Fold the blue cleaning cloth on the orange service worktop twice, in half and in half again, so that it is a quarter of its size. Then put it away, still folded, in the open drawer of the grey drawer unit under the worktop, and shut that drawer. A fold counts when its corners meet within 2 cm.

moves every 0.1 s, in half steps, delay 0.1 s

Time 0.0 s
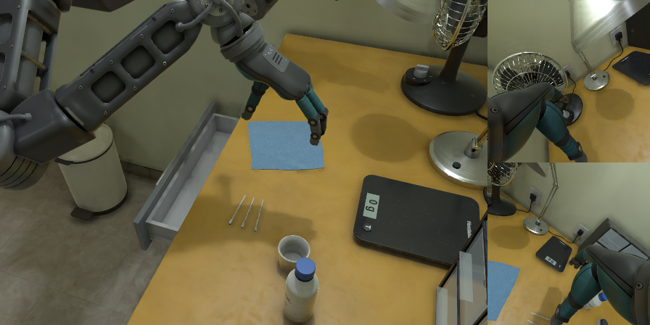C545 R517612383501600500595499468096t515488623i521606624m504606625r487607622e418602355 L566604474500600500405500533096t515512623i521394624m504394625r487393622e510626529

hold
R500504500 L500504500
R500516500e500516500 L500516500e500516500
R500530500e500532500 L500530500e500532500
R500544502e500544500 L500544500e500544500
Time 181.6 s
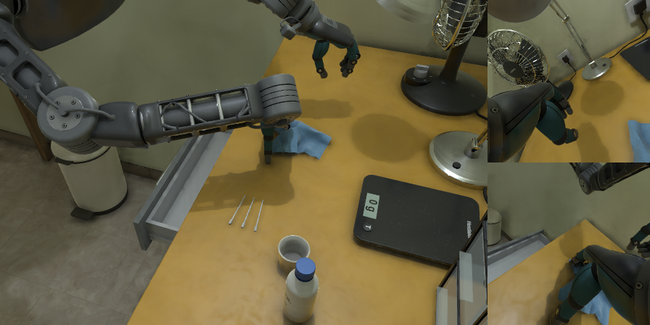C545 R517663427500600501515499599096t516489623i521604624m505609624r488605622e428621392 L551637453513599507401514498030t515476624i521431625m504431625r488430622e505619536

Rm499495501
hold
Rm500496501
Rm500497501
hold
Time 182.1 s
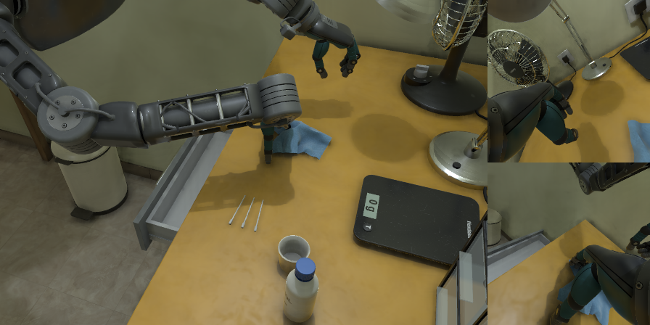C545 R517663427500600501515499599096t515490624i521604624m504604625r488605622e428621392 L551637453513599507401514498030t515476624i521431625m504431625r488430622e505619536

Rm501497501
hold
R498488500m501497501
R498468500
R500464500m500500501
Rm499502499
hold
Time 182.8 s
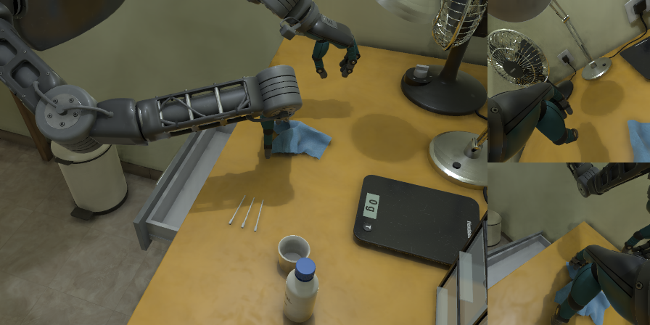C545 R517658427500600501516499599096t515490624i521604624m505602626r488605622e429619392 L551637453513599507401514498030t515476624i521431625m504431625r488430622e505619536

R500500500
Rt500503501i500498501m500498500r500498500 Lt500503500i500497500m500497500r500497500
R500494500500502500500t500515501i500485501m500487500r500488500 Lt500504500i500496500m500496500r500496500
R500488500500504500500
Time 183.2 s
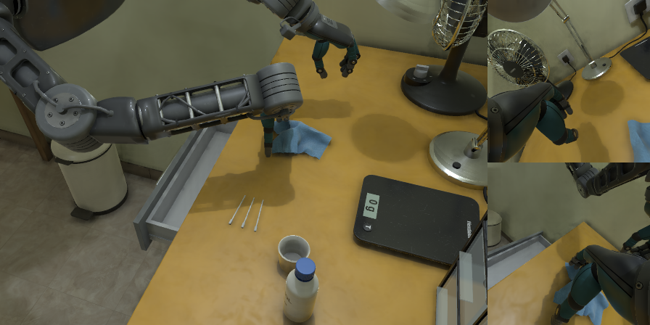C545 R517657427500600501515499599096t516490624i521604625m504603625r488604622e429619392 L551637453513599507401514498031t515476624i521430625m504430625r488430622e505619536

R500480498500510500500m500488500r500489500 L498500500
R503474497500516502500t499508499i500491499m500488500r500488500
R504476493500522502500t499512500i500489500m500488500r500488500e488488483 L497500497
R504482491500528502500t500512500i500488500m500488500r500488500 L497502497
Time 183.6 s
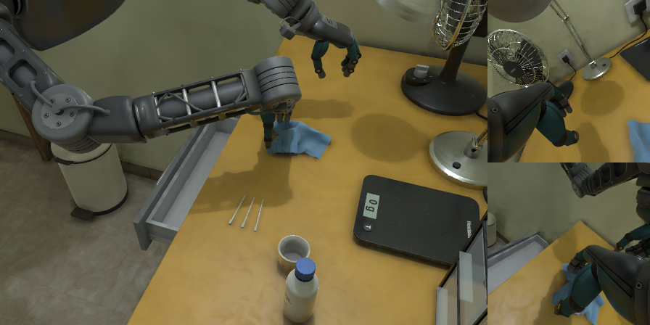C545 R517653427499600501524500597063t515507624i521585625m504585625r488586622e427618389 L551637453513599507401514498038t515480624i521427625m504427625r488426622e505619536

R503490486501534502500t500506500i500497500m500497500r500493500 L491504496500504500500
R504494484503538503500t501508499i500495500m500498500r500493500 L483510494497508503500
R504496482503538503500t500503500i500496500m500496500 L475514492495514505500
R506496483503538503500t500503500 L470518489494518507500
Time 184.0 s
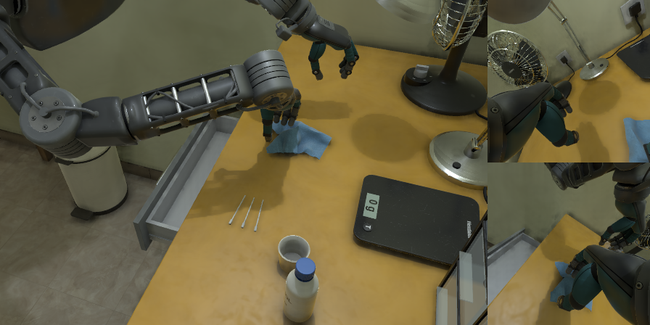C545 R518651424498600502544499590046t515517624i521578625m504578625r488577622e424618386 L549638452513599506401513501038t515480624i521427625m504427625r488426622e505620536

R506496483501538502500t500509499i500494499 L466518488494520507500
R506496483501538502500t499500500i500499500 L464520485492520508500
R504496482503538505500t500499500 L464522485494520509500
R504496482503536505500 L465524483496522507500
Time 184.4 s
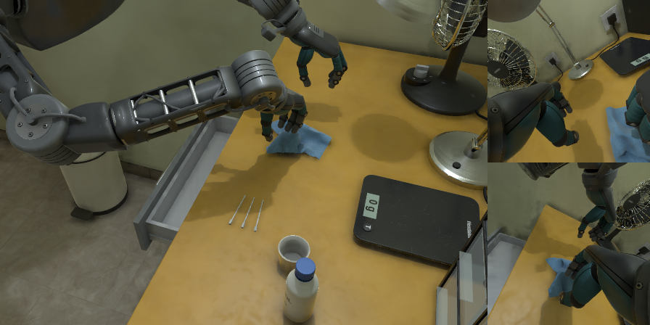C545 R519650421497600504567499574033t515524624i521571625m504573625r488574622e420619383 L542641449508600500401508514038t515480624i521427625m504427625r488426622e504624540

R506498485501536502500i500501500 L461522481501524504500
R505500489502534500500 L460524478504526501500
R505504497502532500500 L457524475508526500500
R503506503502528499500e488502491 L458526478510526500500
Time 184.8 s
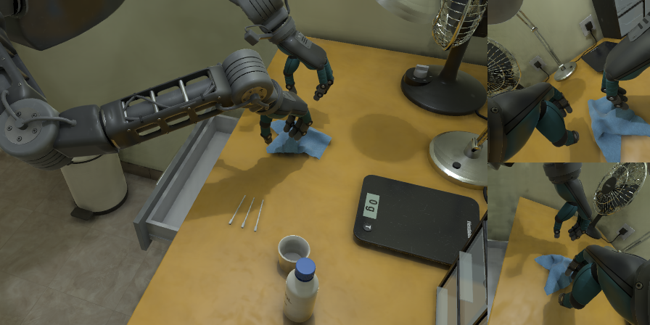C545 R520650418496600507584499555038t515521624i521573625m504573625r488574622e417619381 L534646445505600498405505530038t515480624i521427625m504427625r488426622e502627541

R504508511502524499500 L458524476510528500500
R503510513502522499500 L460524476510526500500
R504510511502518499500 L467520482508522500500e500496490
R503508507500512498500 L477514486506514499500
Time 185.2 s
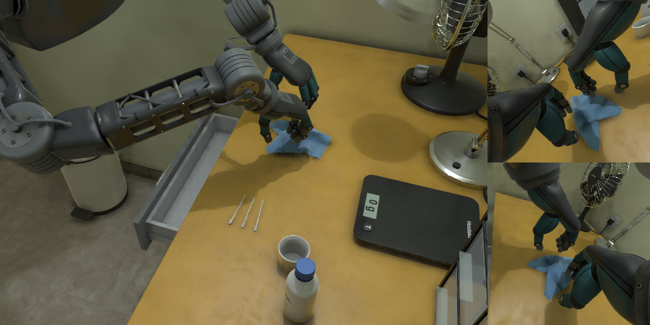C545 R521651420498599510593498537038t515521624i521573625m504573625r488574622e415620380 L524652440505600506413502550038t515480624i521427625m504427625r488426622e501628539

R501504504500506498500 L489506493502508499500
hold
hold
hold
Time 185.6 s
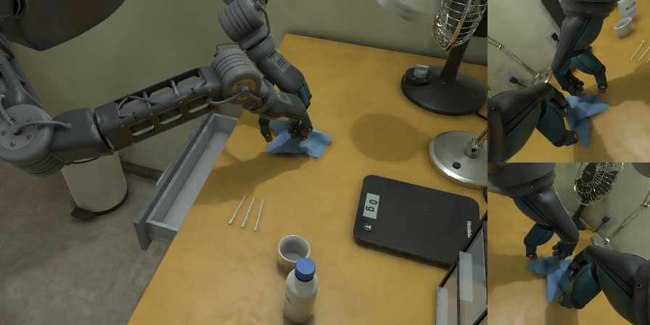C545 R521652421500599510594497533038t515521624i521573625m504573625r488574622e414621379 L522653439506600507416502554038t515480624i521427625m504427625r488426622e501628538

R501506502500506500500t500501500i500499500r500498500 L500506502500498502500t500498500r500502500
R499512504498510500500t500508499i500496500m500498500 L499512504500494502500t501493499i500502500m500501500
R498522510498516500500t500504500i500498500m500499500 L496522507500490500500t500498500m500502500
R497526512498520500500t501510498i500494499m500496499 L496526509500488500500t500495499i500502500m500501500
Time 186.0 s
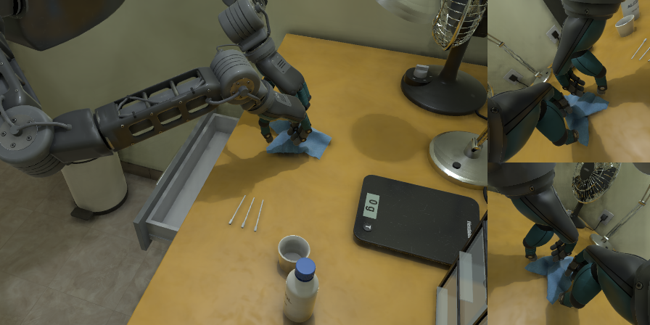C545 R521654421500600510596497528032t515524624i521571625m504572625r488572622e414621380 L522655440505600507415501552033t515476624i521428625m504427625r488428622e501629538

R497528512500518500500t500497501i500501500m500499500 L496528509500488500500t500502500i500499500m500499500
R498526508500514500500 L498526508500490500500i500500501m500500501
R499526504500508500500 L499526504t500503501
R500522502500504500500 L500524500i500501500m500501500
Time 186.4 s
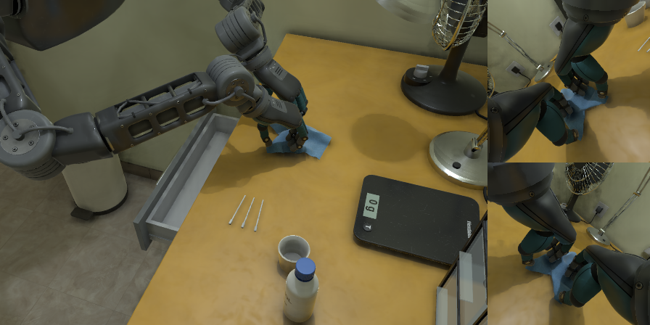C545 R521659423502600509599497517032t515524624i521571625m504571625r488572622e413624380 L521661441505600508411501545034t515476624i521428626m504428626r488428622e500632539

R500518500 L500518500
R500512500 L500512500
R500508500
hold
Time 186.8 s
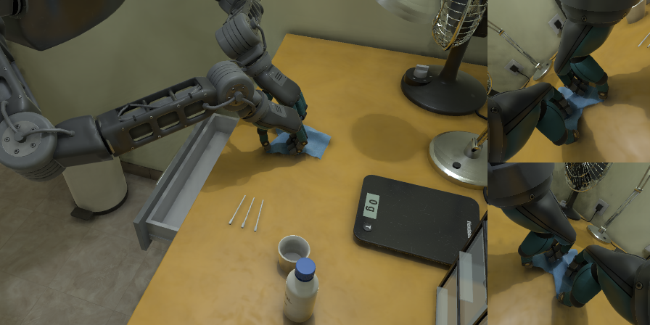C545 R521662424502600510599497516034t515522625i521571625m504571625r488572622e412626381 L521663441505600507411501545033t515478625i521430625m504429625r488428622e499633540

hold
L498506501i500498501
Rt500506499i500495500m500496500r500495500 L498506501500500502500t500495500i500503501m500504501r500505500
R498508500t500506500 L498508501495500505500i500504500m500504500
Ri500495500m500495500r500495500 L497508503492500506500t500495500i500505500m500505500r500506500
Rt499504500i500495500m500496500r500495500 L497508505490500508500t500495500i500506500m500506500r500506500
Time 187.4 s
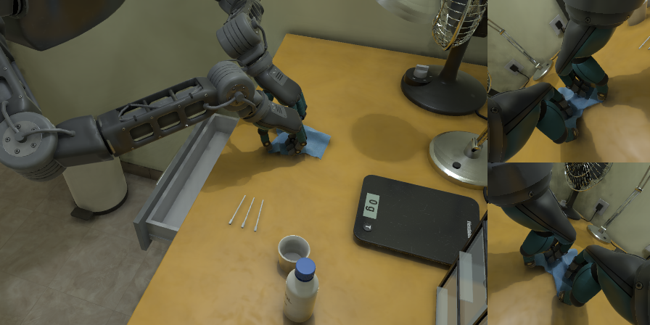C545 R521662423502600510599497516026t516526624i521567625m504567625r488568622e412626381 L522663441504600504411502545026t515473625i521432625m504432625r488433622e499633540

Rt499505500i500495500m500496500r500495500 L497508505492500506500t500495500r500506500
Rt499505500i500495500m500495500r500495500 L497508503t500495500i500505500m500505500r500506500
Rt499505500i500495500m500496500r500495500 Lt500495500i500506500m500505500r500506500
Rt500505500i500495500m500496500r500495500 Lt500495500i500506500m500505500r500506500
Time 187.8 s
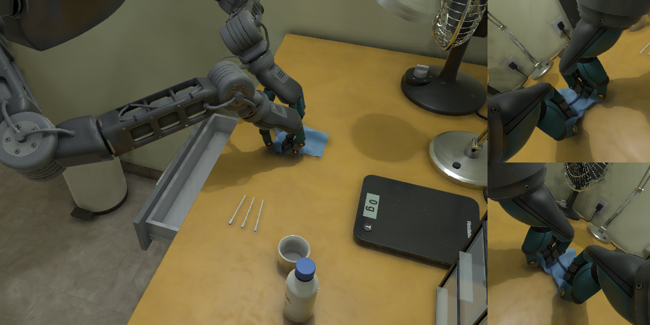C545 R521662423502600510599497516016t515530625i521561625m504562625r488562622e412626381 L522663441502600499411502545014t515468625i521438626m504439625r488440622e498635543

Rt500505500i500495500m500496500r500494500 Lt500495500i500506500m500505500r500506500
Rt500505500i500495500m500496500r500494500 Lt500495500i500506500m500505500r500506500
Rt499505500i500495500m500496500r500494500 Lt500495500i500506500m500505500r500506500
Rt499505500i500494500m500496501r500494500 L495508503t500494500i500506500m500505500r500506499
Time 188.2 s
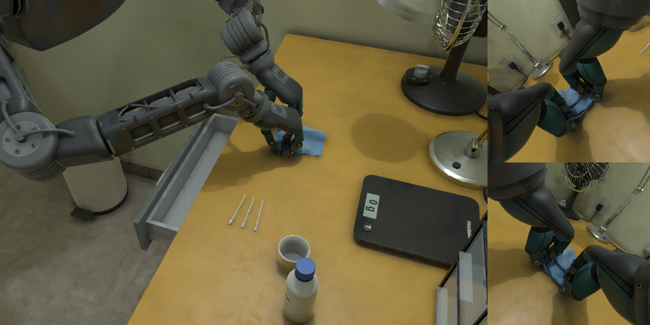C545 R521662423502600510599497516005t516536625i521555626m504557625r488554622e412626381 L522663441502600499411502545002t515462625i521445626m504445625r488448622e498635543

R496506501t499505499i500494499m500496500r500494500 L495508503t500493500i500507499m500505500
Rt500506500i500493498m500495500r500495500 Lt500492499i500507498m500506499
Rt500507499m500495500 Lt500493498i500505499m500502499r500501500
Rt500502499i499497499m500495500 Lt500488496i500508497m500503498
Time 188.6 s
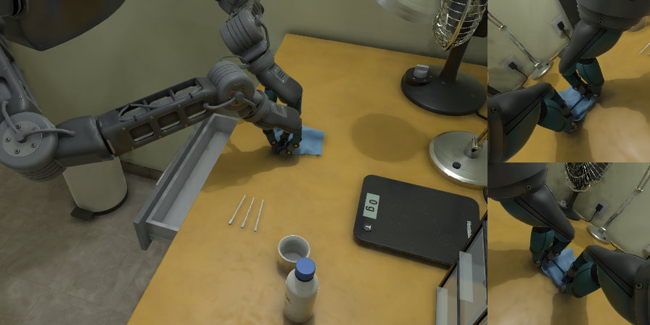C545 R521662424502600510599496516000t515538626i522552626m504552626r488547622e412626381 L522663441501600500411502545000t515463627i521448626m504448626r488453621e498635543

Rt500505498m500498499 Lt501483494i499510496m501504497
Rt500510497i499494498m500498499 Lt501482494i499510497m501505498
Rt501515495i499492497m500498498
Rt501516495i499491497 L497506503500500502500
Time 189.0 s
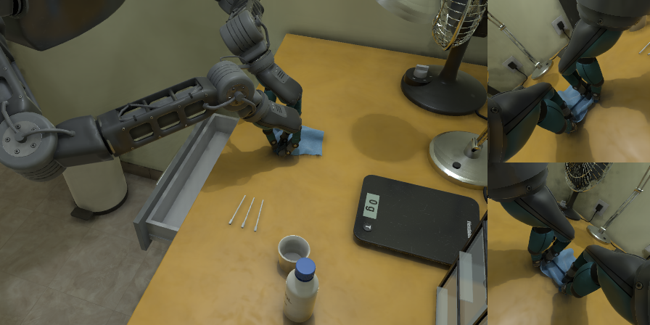C545 R521662424502600510599496516000t515538625i521552626m504551625r488547622e412626381 L521663441501600500411501545000t516463626i522449626m504447626r488453621e498635543

R496504499498500501500 L498504501
R499498498 L498500500498500501500
R500490498497500503500 L500490498497500503500
R501480494495500503500 L503480497495502505500
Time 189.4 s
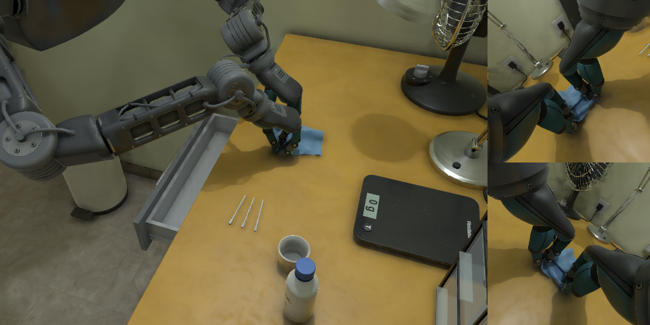C545 R521662423501600508599498516000t515539625i521552626m503551625r488547622e413626381 L521663441500600498411501545000t516463626i522449626m504447626r488453621e498635543

R502470490495502503500 L505470495
R501464486e506476491 L506464493495502503500
R498458481498504501500 L504458493e512480493
R495454476498506501500 L504452493500504502500
